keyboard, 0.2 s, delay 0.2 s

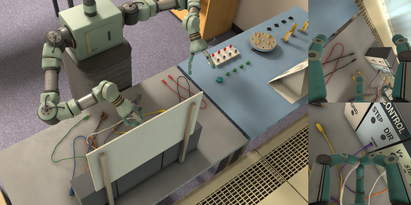R -19 1333 899, 66 70 -28, -37 -2 -93, 9, tips 0 -15 132, 9 5 132, -11 8 132. L 306 1218 1173, 35 67 -65, 33 -74 -59, 142, tips 0 82 147, 71 -41 147, -71 -41 147. Base. Camera 2317, 3 79 61, 100 -3 0

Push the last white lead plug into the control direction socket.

R> d15 f6 s19 e4 l1 x9 middle 2 -1 -1
